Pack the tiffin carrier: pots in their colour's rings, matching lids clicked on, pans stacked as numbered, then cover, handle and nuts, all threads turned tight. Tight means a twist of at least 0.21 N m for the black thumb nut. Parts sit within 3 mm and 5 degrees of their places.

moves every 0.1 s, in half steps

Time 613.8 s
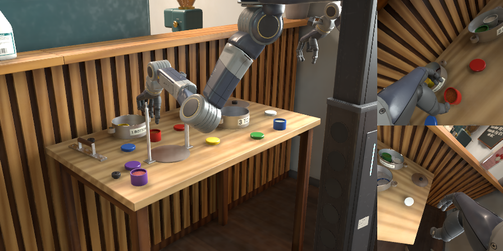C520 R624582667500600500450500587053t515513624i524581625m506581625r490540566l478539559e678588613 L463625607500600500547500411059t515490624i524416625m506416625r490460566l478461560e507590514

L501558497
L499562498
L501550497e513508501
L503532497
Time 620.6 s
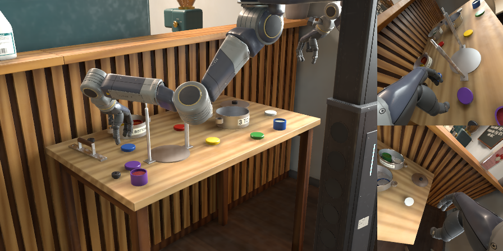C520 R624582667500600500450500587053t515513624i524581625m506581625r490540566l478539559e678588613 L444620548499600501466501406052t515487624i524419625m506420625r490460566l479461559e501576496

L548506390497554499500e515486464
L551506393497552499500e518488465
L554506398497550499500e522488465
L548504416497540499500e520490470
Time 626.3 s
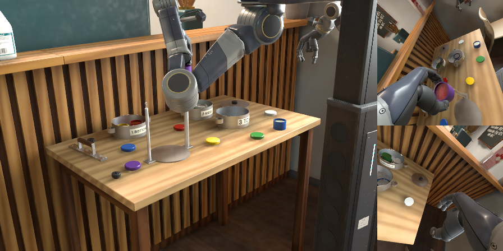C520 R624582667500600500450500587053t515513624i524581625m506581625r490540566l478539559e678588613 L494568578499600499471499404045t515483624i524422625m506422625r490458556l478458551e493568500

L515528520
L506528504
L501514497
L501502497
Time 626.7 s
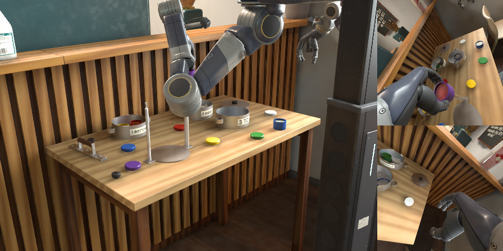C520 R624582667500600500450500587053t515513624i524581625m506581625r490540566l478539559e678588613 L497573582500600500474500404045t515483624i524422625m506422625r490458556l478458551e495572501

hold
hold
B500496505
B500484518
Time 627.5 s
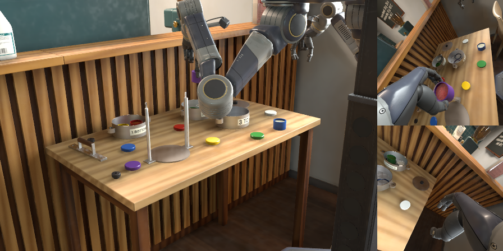C520 R622582680500600500437500578053t515513624i524581625m506581625r490540566l478539559e682588632 L510572576499600500489500401045t514483624i524422625m507422625r490457556l478458551e516572496

B501462543
B500477526
hold
hold
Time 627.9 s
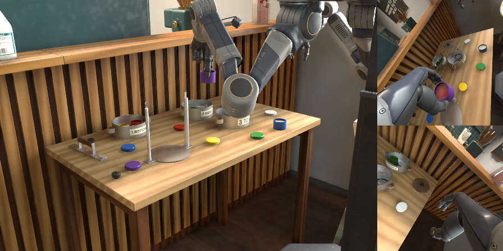C520 R619582685500600500432500573053t515513624i524581625m506581625r490540566l478539559e683588645 L514573574499600500496500400045t514483624i523422625m507422625r490457556l478458551e530572494

hold
hold
L509496505500500500500
hold
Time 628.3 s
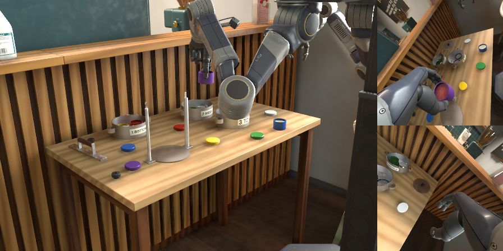C520 R618582684500600500432500573053t515513624i524581625m506581625r490540566l478539559e683588644 L513573573500600500496500400045t514483624i523422625m507422625r490457556l478458551e529572494

hold
hold
hold
L506508510500496500500
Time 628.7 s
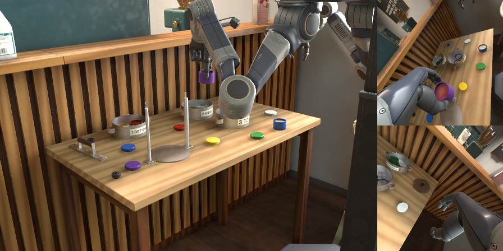C520 R618582684500600500432500573053t515513624i524581625m506581625r490540566l478539559e683588644 L514573574500600500497500400045t514483624i523422625m507422625r490457556l478458551e530572494

L513520531500492500500
L522536558500488500500
L530552579500482500500
L534560590501478502500
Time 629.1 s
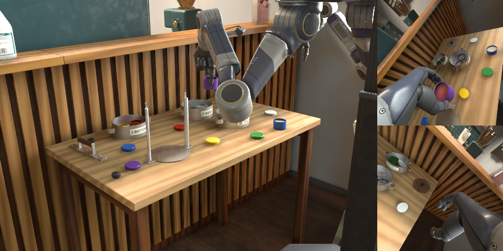C520 R619582684500600500432500573053t515513624i524581625m506581625r490540566l478539559e683588645 L518581586501600499506499400045t514483624i523422625m507422625r490457556l478458551e529577501

L536562593501478502500t502483497m499509498
L534562594503478501500e493526561
L534562594503476501500
L534564594503476501500
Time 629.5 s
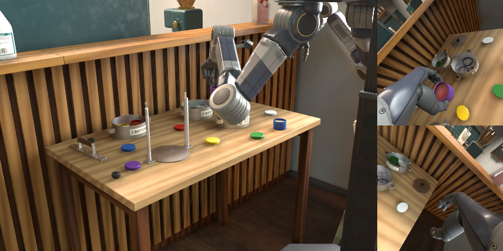C520 R619582685500600500432500573053t515513624i524581625m506581625r490540566l478539559e683588645 L526597609500600500525500403045t514483624i523422625m506422625r490457556l478458551e527583514

L537564595500476500500
L537564595500476500500
L534564594503478501500
L532562590503478501500e509510581
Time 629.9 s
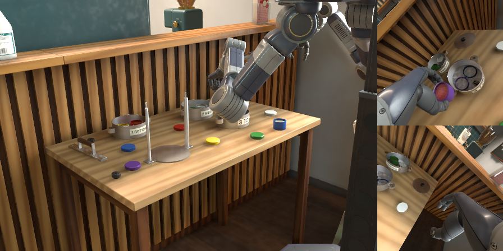C520 R619582685500600500432500573053t515513624i524581625m506581625r490540566l478539559e683588645 L533611630501600500541499409045t514483624i523422625m506422625r490457556l478458551e528588532

L530556585501478502500e506502579
L524542564501484502500e508500562
L514526540503490501500e507500538
L505512517
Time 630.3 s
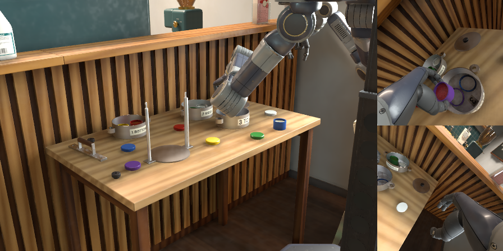C520 R619582685500600500432500573053t515513624i524581625m506581625r490540566l478539559e683588644 L537620643500600500550500413045t514483624i523422625m506422625r490457556l478458551e530588546

hold
hold
hold
hold
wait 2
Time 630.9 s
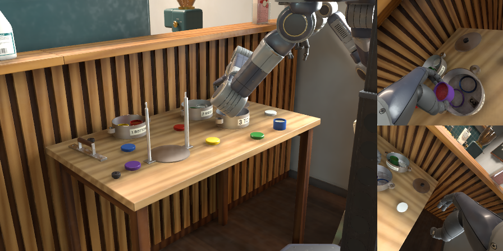C520 R619582685500600500432500573053t515513624i524581625m506581625r490540566l478539559e683588644 L537620643500600500550500413045t514483624i523422625m506422625r490457556l478458551e530589546

L500500496
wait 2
L499498498
hold
L501506497500498500500
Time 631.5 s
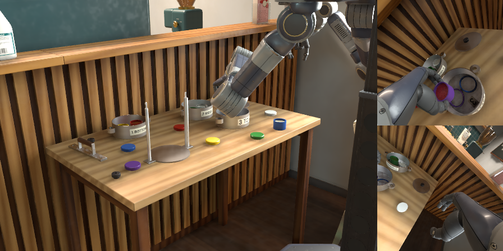C520 R619582685500600500432500573053t515513624i524581625m506581625r490540566l478539559e683588644 L537620643500600500550500413045t514483624i523422625m506422625r490457556l478458551e530589546

L503524497500496500500
L503544497500496500500
L501558497
L501554497
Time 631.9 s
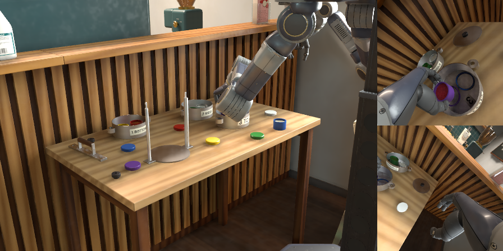C520 R619582685500600500432500573053t515513624i524581625m506581625r490540566l478539559e683588644 L538631643500600500552500415045t514483624i523422625m506422625r490457556l478458551e534592544

L501538497
L499524498e501502497
L499518498
L499510498
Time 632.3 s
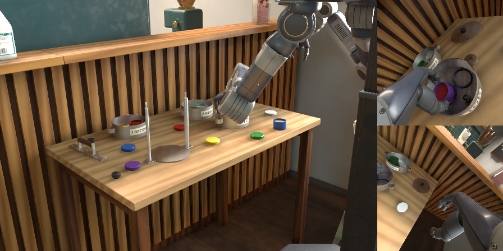C520 R619582685500600500432500573053t515513624i524581625m506581625r490540566l478539559e683588644 L538636643500600500552500415045t514483624i523423625m506423625r490457556l478458551e535593543

L500506496
hold
L501500497
Lt500483497i500508499m500508499
Lt500491499i500504499m500504499
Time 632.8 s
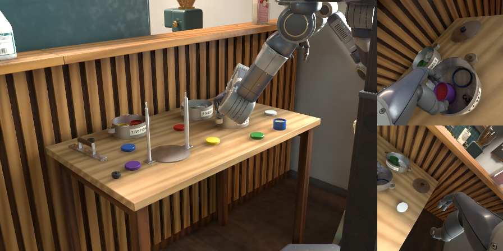C520 R619582685500600500432500573053t515513624i524581625m506581625r490540566l478539559e683588645 L538637643500600500552500415045t514483624i523423625m506423625r490457556l478458551e536593543

Lt501500500i499500500m500501500
Lt500502500i500499500m500499500
Lt500503500i500497500m500497500
hold
hold
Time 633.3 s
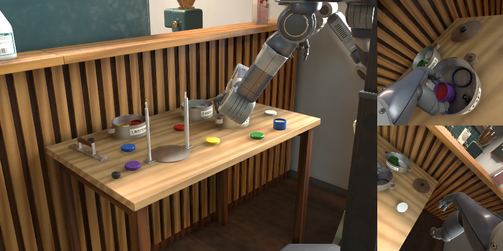C520 R619582685500600500432500573053t515513624i524581625m506581625r490540566l478539559e683588645 L538637643500600500552500415051t514485624i523419625m506420625r490457556l478458551e536593543

L501490497m500500499
L499474498t500502500m500501500
L501456497i500501500
L507444497r500501502l500501502
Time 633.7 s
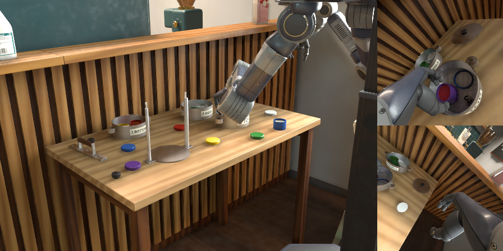C520 R619582685500600500432500573053t515513624i524581625m506581625r490540566l478539559e683588645 L538632643500600500552500415052t514487624i523419625m506420625r490457556l478458551e534592543

L531448492499494498500m500499500r500503504l500501503e492492518
L564460483500486500500r500502506l501502506e510502524
L593474475500478500500m501499500r500501504l500501503e530512531
L610486473500470500500l501502503e541516542
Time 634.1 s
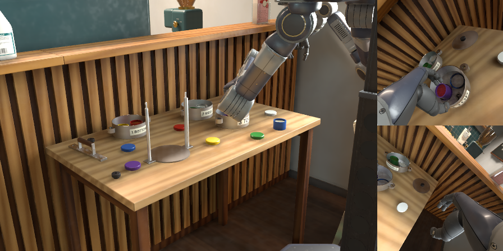C520 R619582685500600500432500573053t515513624i524581625m506581625r490540566l478539559e683588644 L547623640500600500558500419052t514487624i523420625m506419625r490460561l478460555e537593548

L613494471500468500500r500500502l501501503e545514553
L615496470500470500500l501501503e548510558
L612496472500472500500r500500502e552502563
L607496472499472498500r500500502l500500501e554498564
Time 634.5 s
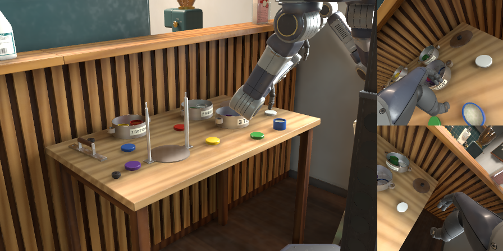C520 R619582685500600500432500573053t515513624i524581625m506581625r490540566l478539559e683588645 L575621634500600500577500436053t514487624i523420625m507419625r490460564l479461559e547595560

L592498476499478498500r500500502
L564498483500486500500
L534498488500492500500
hold
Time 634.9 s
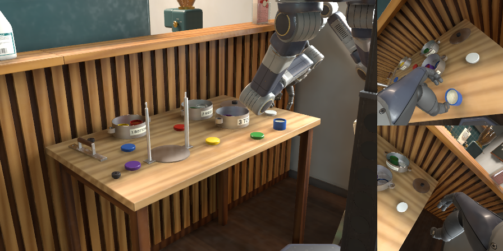C520 R619582685500600500432500573053t515513624i524581625m506581625r490540566l478539559e683588645 L590621630500600500585500447053t514487624i523420625m507419625r490460566l479461559e556595569

L501500497
hold
hold
L501518497t501507500i500493500m500494500
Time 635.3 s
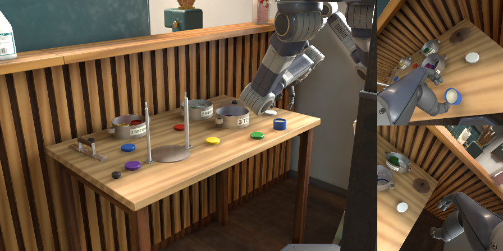C520 R619582685500600500432500573053t515513624i524581625m506581625r490540566l478539559e683588645 L590621630500600500585500447053t514487624i523420625m507419625r490460566l479461559e556595569

L501542497
L500558496
L500564496t500502500
L499552498500500500500e500506485
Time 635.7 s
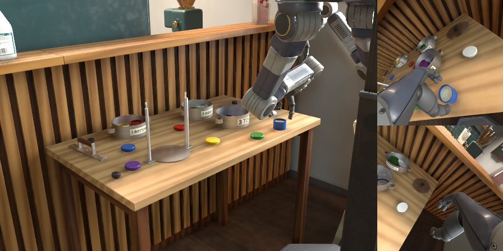C520 R619582685500600500432500573053t515513624i524581625m506581625r490540566l478539559e683588645 L591631630500600500585500447065t515494624i523413625m507413625r490460566l479461559e557598563

L501532497
L501514497
hold
hold
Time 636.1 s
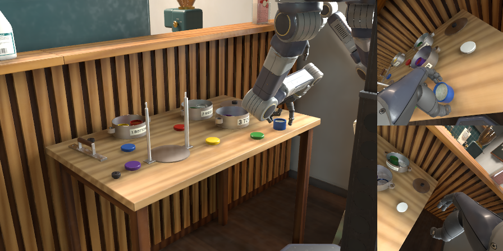C520 R619582685500600500432500573053t515513624i524581625m506581625r490540566l478539559e683588645 L591637630500600500585500447066t515494624i523413625m507413625r490460566l479461559e557598563

hold
Lt500491500i500509500m500508500
Lt500487500i500513500m500512500
Lt500488500i500512500m500512500
Lt500497500i500501500m500501500
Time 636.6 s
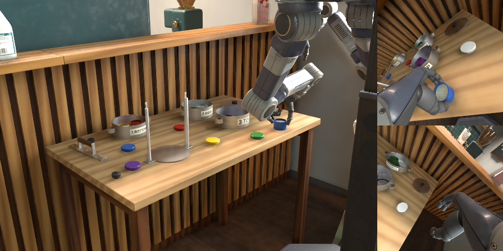C520 R619582685500600500432500573053t515513624i524581625m506581625r490540566l478539559e683588645 L591637630500600500585500447047t515485624i524423625m507423625r490460566l479461559e557598563

Lt500493499i500500499m500501499r500500498l500500499
Lt501486498i499503499m499504498r500500497l501500497
L499492498t501485498i499506499m499507498
L499476498t501484497i499510499m500510498r500500497l501499497
L483458507r500500497
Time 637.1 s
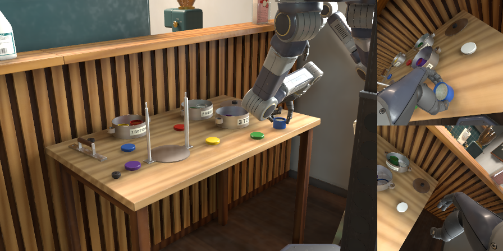C520 R619582685500600500432500573053t515513624i524581625m506581625r490540566l478539559e683588645 L591635630500600500585500447045t515483624i523423625m506422625r490460562l479461556e557598563

L458448524t500484497m500510498l500500498
L432446539r500500497l500500498
L415452550e460476518
L406458556500498500500t501483497r500499497l500499498e454472521
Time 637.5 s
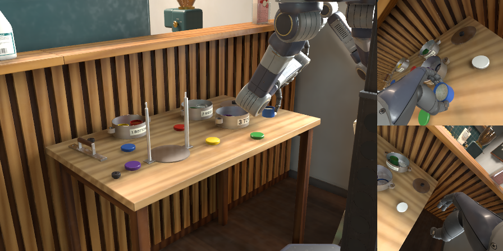C520 R619582685500600500432500573053t515513624i524581625m506581625r490540566l478539559e683588645 L577624638500600500585500447045t515483624i523424625m506423625r490460559l479460554e550594566

L400462558e459470521
L402468557e462472518
L405478554r499499499l500499499e466472516
L424494542
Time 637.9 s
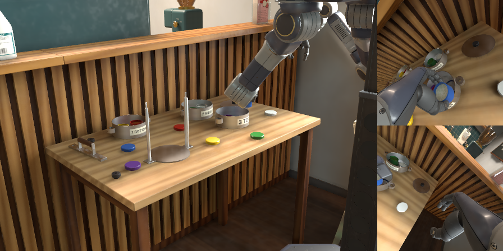C520 R619582685500600500432500573053t515513624i524581625m506581625r490540566l478539559e683588645 L558618650501600499585499447045t515483624i523424625m506423625r490459557l479459552e542588570

L454510525
L480516510r500499499l500499499
L494508500
hold
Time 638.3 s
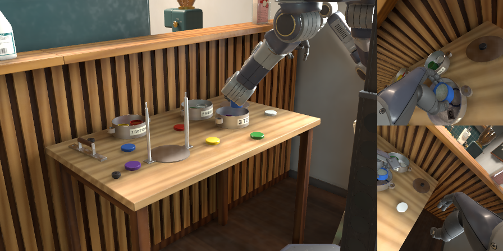C520 R619582685500600500432500573053t515513624i524581625m506581625r490540566l478539559e683588645 L549620655500600499585499447045t515483624i523424625m506423625r490458556l478458551e540587571

hold
hold
L502514499501498502500
L504534500501496502500
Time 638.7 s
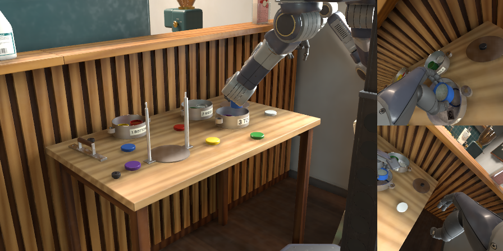C520 R619582685500600500432500573053t515513624i524581625m506581625r490540566l478539559e683588645 L549622655500600500585500448045t515483624i523424625m506423625r490457556l478458551e541587570

L504550498
L503558497
L501548497
L501530497
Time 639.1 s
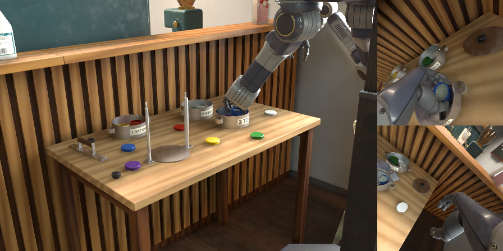C520 R619582685500600500432500573053t515513624i524581625m506581625r490540566l478539559e683588645 L550633655500600500586500449045t515483624i523424625m506423625r490457556l478458551e544590568

L501518497e499500498
L499514498e497498499
hold
hold
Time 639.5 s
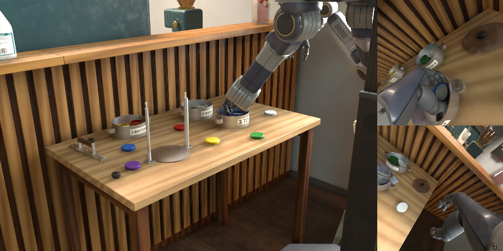C520 R619582685500600500432500573053t515513624i524581625m506581625r490540566l478539559e683588644 L550636656499600500586500449045t515483624i523424625m506423625r490457556l478458551e544590568

L500500496
hold
Lt500487498i500506499m500507499
Lt500496500i500502500m500502500
Lt500501500i500499500m500499500
Lt500502500i500498500m500498500
Lt500503500i500497500m500497500
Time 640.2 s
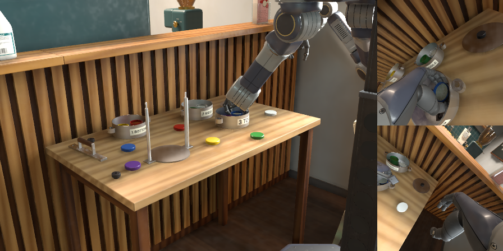C520 R619582685500600500432500573053t515513624i524581625m506581625r490540566l478539559e683588644 L550636655500600500586500449048t515485624i524422625m506421625r490457556l478458551e544590568

L499500498
Lm500499500
hold
L501494497
L501478497
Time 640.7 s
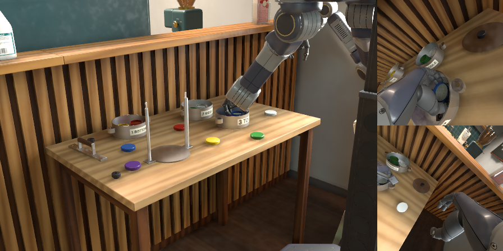C520 R619582685500600500432500573053t515513624i524581625m506581625r490540566l478539559e683588644 L550637655500600500586500449052t515487624i524420625m506419625r490457556l478458551e544590568

L499460498
L494444490r500501501l500501501
L489438472r500503503l500500503
L473454438500496500500r500502506l500501504e481512454
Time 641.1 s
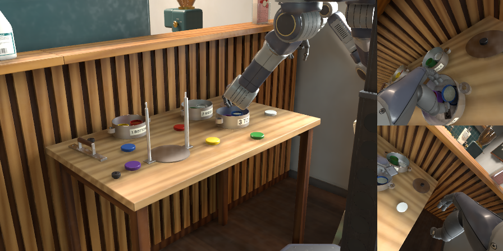C520 R619582685500600500432500573053t515513624i524581625m506581625r490540566l478539559e683588644 L548625653499600500586501449052t515487624i524420625m506419625r490459557l478458552e542589567

L461478404500494500500l501502506e488530417
L467494382500494500500i500499500r500500503e510542392
L488500375499494498500r500500502l500501502e538546387
L519500388498494501500r500500502l500500502e558542405
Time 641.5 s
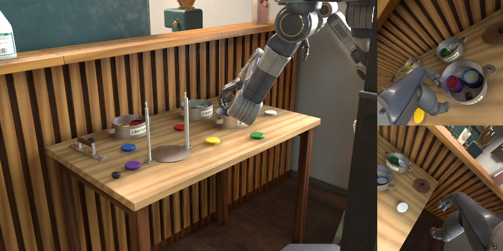C520 R619582684500600500432500573053t515513624i524581625m506581625r490540566l478539559e683588644 L542623630500600501588500453053t515487624i524419625m506419625r490460563l478460558e544598545

L543502405498494501500r500500502e574534422
L560504419498494501500r500500502e579526435
L574502433498494501500r500500502l501501501e541510457
L577504445500494500500e494496479
